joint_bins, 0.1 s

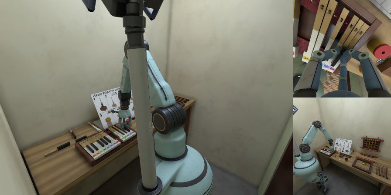R joints 12 28 121 10 25 69, 390 -75 59, 0 5 -100, 0 -100 -5, 6, tips 0 -14 146, 5 8 143, -5 8 143. Torso joints 283. Base. Camera -316 488 649, 61 -70 -37, -75 -66 1

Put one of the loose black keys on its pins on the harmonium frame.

128 128 128 128 128 128 21 128 123 132 131 131 132 124 131 132 128 128 128 128
